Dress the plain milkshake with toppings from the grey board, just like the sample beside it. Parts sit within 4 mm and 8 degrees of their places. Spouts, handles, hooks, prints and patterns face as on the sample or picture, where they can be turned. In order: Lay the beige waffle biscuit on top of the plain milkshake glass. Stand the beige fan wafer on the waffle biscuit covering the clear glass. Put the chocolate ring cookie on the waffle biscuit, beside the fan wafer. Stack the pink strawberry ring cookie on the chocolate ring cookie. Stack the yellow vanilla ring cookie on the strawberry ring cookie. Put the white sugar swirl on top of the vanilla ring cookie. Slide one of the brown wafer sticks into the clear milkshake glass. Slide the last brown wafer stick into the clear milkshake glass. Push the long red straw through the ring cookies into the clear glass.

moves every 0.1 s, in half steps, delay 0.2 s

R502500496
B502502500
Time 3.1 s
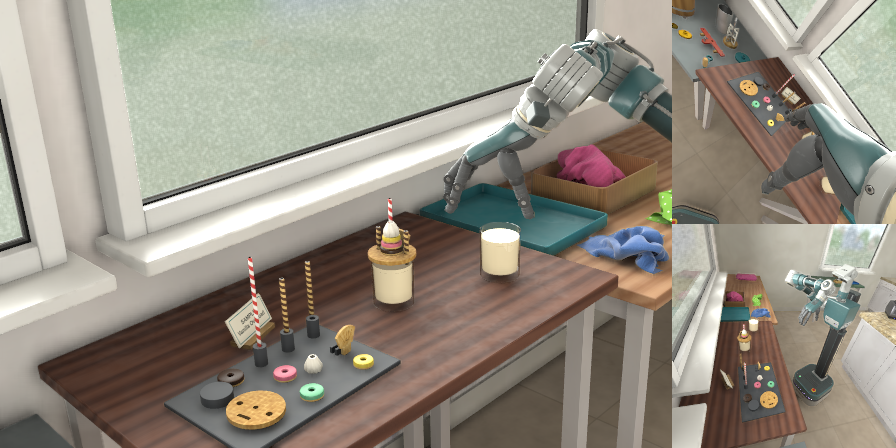C522 R549613540499600500409499541096t515488623i521606624m504606625r487607622l472604602e608577604

B509509500
B518519500
B528529500
R492502494 B536536501
B542542501
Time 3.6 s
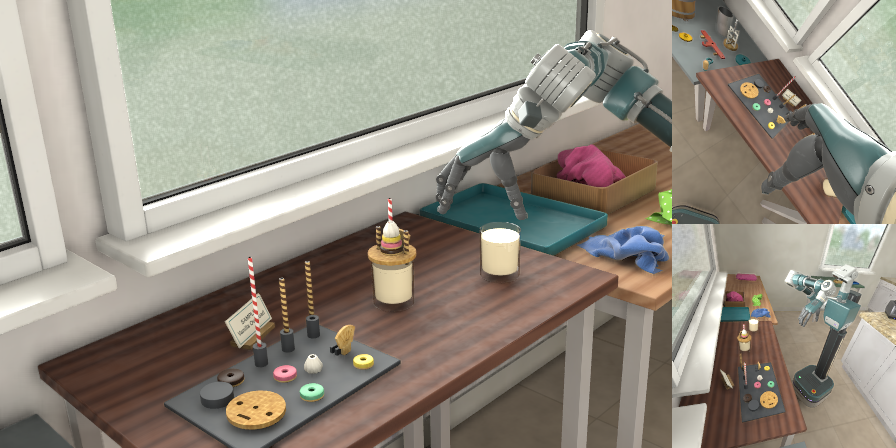C522 R544613538499600499409499541096t515488623i521606624m504606625r487607622l472604602e604577602

B546546501
B548549500
B548549500
B546548500
B543544500
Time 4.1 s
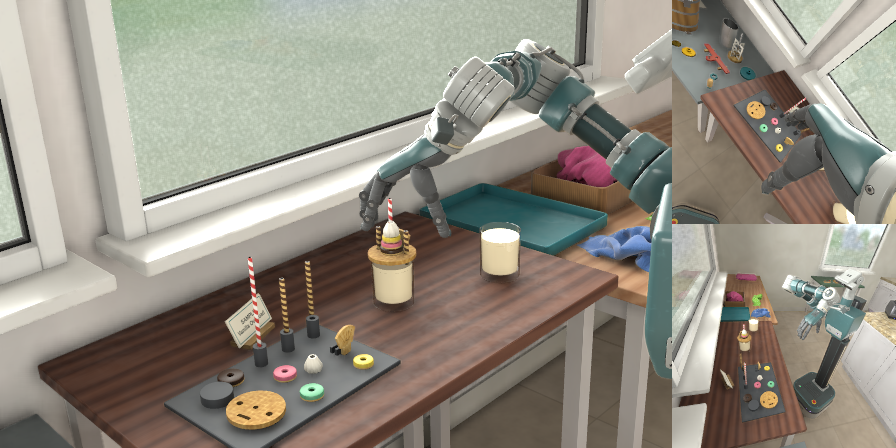C522 R510613525499600500409500541096t515488623i521606624m504606625r487607622l472604602e569577589

B538539500
B531531500
B523523500
B514514500
hold
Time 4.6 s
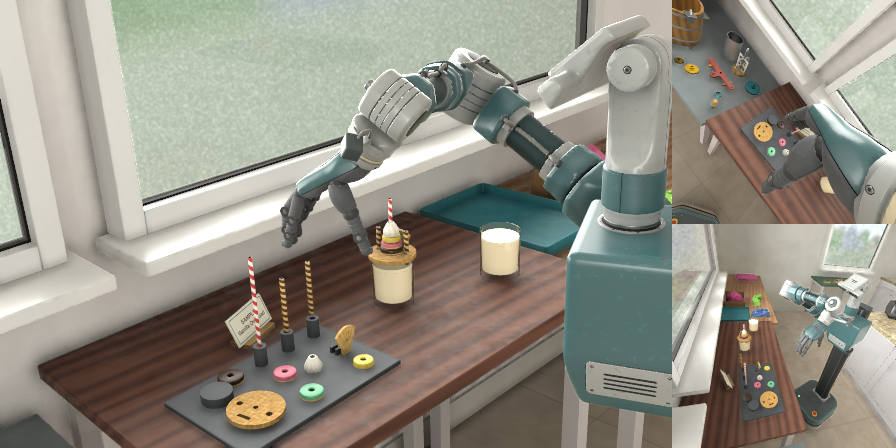C522 R487614515499600500409500541096t515488623i521606624m504606625r487607622l472604602e548577580

hold
hold
hold
hold
hold
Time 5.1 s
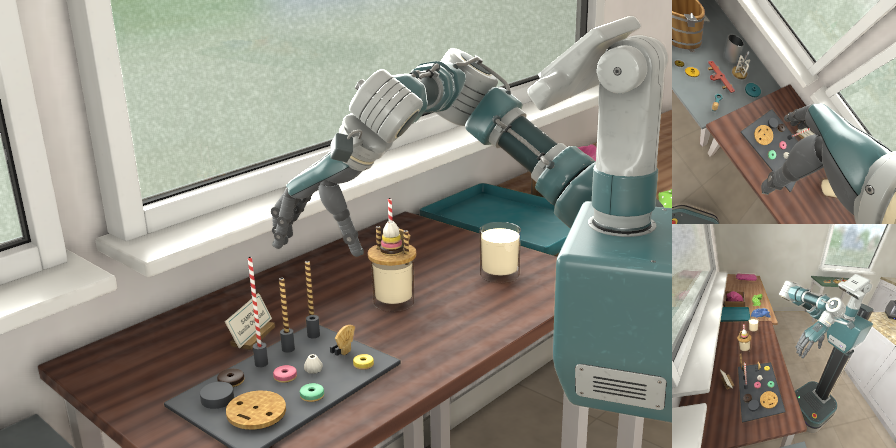C522 R485613515499600500409499541096t515488623i521606624m504606625r487607622l472604602e544576579

hold
hold
hold
hold
hold
Rt500498500i500503499m500501500
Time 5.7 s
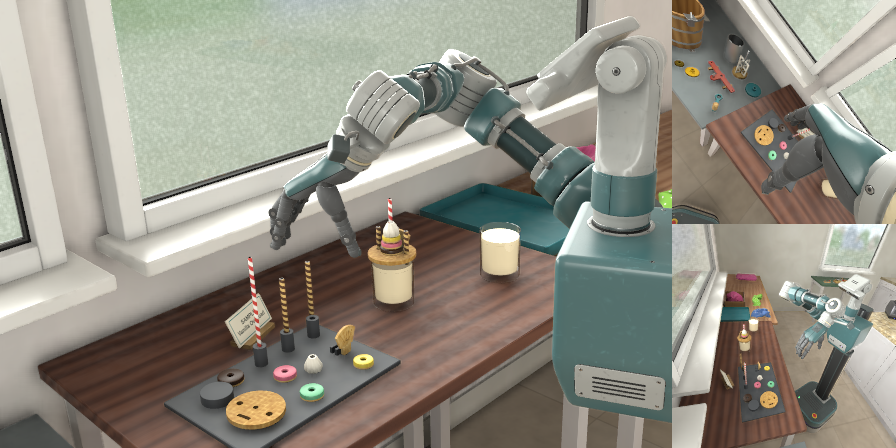C522 R484613514499600500409499541096t515488623i521606624m504606625r487607622l472604602e544577578

Rt500492496i500510495m500506497r500503499l500501499
Rt499484491i500517489m500512492r500509495l499506496
Rt501480487i500520485m500520486r500518488l498513490
Rt500483487i500516487m500515488r500520485l498517486
Rt501490491i500509491m500512491r500514489l498515485
Rt502496495m500506495r500508493l499509490
Rt500499498
